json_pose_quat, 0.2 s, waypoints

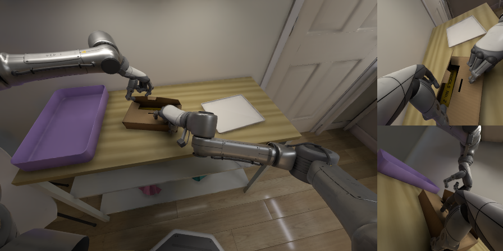R 557 173 36, 26 41 -88, 47 74 48, 46, tips 12 8 133, 16 94 134, 7 47 81, -11 43 72. L 633 281 107, -17 14 -98, -77 61 22, 28, tips 15 -20 122, 16 -81 123, 6 -47 80, -11 -44 72. Base. Head 7 48. Camera 133 11 527, 66 8 -75, 12 -99 0
{"right": {"position": [0.557, 0.173, 0.036], "rotation": [0.070, 0.268, 0.931, 0.239], "gripper": 0.046, "thumb": [0.012, 0.008, 0.133], "index": [0.016, 0.094, 0.134], "middle": [0.007, 0.047, 0.081], "ring": [-0.011, 0.043, 0.072]}, "left": {"position": [0.633, 0.281, 0.107], "rotation": [0.046, 0.433, -0.895, -0.099], "gripper": 0.028, "thumb": [0.015, -0.020, 0.122], "index": [0.016, -0.081, 0.123], "middle": [0.006, -0.047, 0.080], "ring": [-0.011, -0.044, 0.072]}, "base": [0.000, 0.000, 0.000], "head": [0.121, 0.841]}

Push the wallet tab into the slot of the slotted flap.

{"right": {"position": [0.557, 0.173, 0.035], "rotation": [0.069, 0.269, 0.931, 0.237], "gripper": 0.044, "thumb": [0.012, 0.010, 0.133], "index": [0.017, 0.091, 0.135], "middle": [0.007, 0.047, 0.080], "ring": [-0.011, 0.044, 0.072]}, "left": {"position": [0.603, 0.283, 0.076], "rotation": [0.032, 0.359, -0.929, -0.083], "gripper": 0.027, "thumb": [0.015, -0.019, 0.123], "index": [0.016, -0.079, 0.122], "middle": [0.006, -0.047, 0.081]}, "base": [0.000, 0.000, 0.001], "head": [0.119, 0.840]}
